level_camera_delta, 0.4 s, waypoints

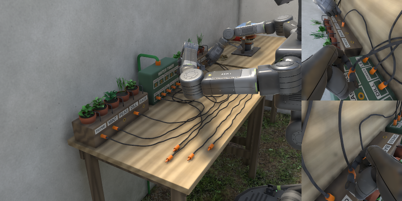R 339 667 1850, -34 70 63, -51 42 -75, 3, tips 17 33 106, 18 58 108, 7 45 63, -10 43 57, -22 42 51. L 115 599 1522, -57 77 30, -56 -9 -82, 3, tips 18 -34 106, 18 -58 109, 6 -45 62, -10 -43 56, -22 -42 51. Base. Camera 1524, -3 44 90, 100 6 0

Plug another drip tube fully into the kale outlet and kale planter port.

R487524508500500499497t500503498i501495497m500500500r500500500l501499500 L488524509500500500497t500496498i501505497m500500500r500500500l500500500 B500500500
